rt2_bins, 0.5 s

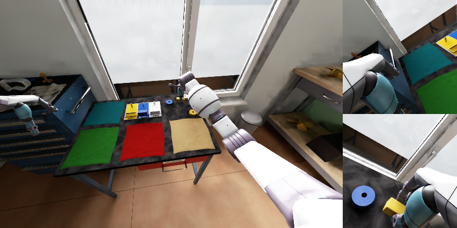R 926 -218 859, 0 0 -100, 98 -21 0, 25, tips 22 33 153, 29 78 155, 5 78 155. L 659 508 1031, 0 0 -100, -100 0 0, 119, tips 21 13 152, 30 -130 154, 6 -130 154. Base. Head -10 45. Camera 204 -14 1427, 70 -12 -71, -17 -99 0

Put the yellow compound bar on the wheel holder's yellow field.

0 118 182 157 126 128 135 234 128 128 128 128 128 128 128 128 128 128 128 128 128 128 128 0 128 128 128 128 128 128 128 128 128 128 128 128 128 128
